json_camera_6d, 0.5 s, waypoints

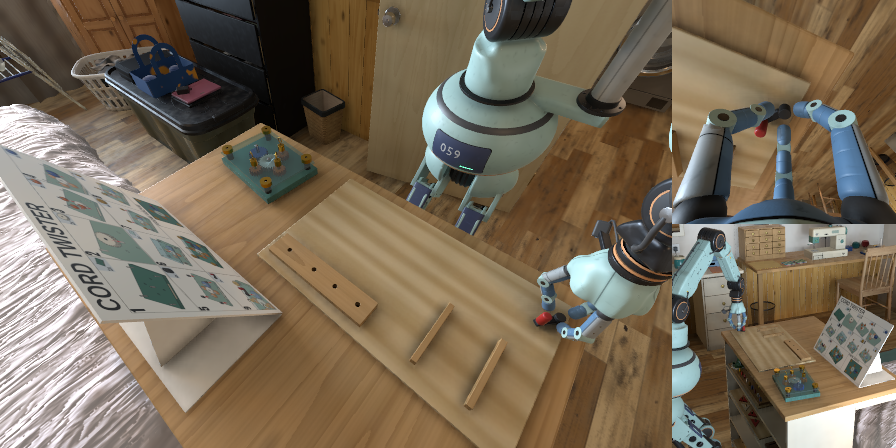R 367 145 485, 2 63 78, 64 59 -49, 26, tips 0 -21 146, 18 11 147, -18 10 147. Base. Camera 1306, -2 -63 -78
{"arm": {"position": [0.367, 0.145, 0.485], "rotation": [0.767, -0.506, 0.396, 0.642, 0.588, -0.492], "gripper": 0.026, "thumb": [0.000, -0.021, 0.146], "index": [0.018, 0.011, 0.147], "middle": [-0.018, 0.010, 0.147]}, "base": [0.000, 0.000, 0.000]}

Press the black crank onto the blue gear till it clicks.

{"arm": {"position": [0.367, 0.150, 0.491], "rotation": [0.764, -0.509, 0.397, 0.645, 0.584, -0.492], "gripper": 0.019, "thumb": [0.000, -0.016, 0.146], "index": [0.014, 0.008, 0.147], "middle": [-0.014, 0.008, 0.147]}, "base": [0.000, 0.000, 0.000]}
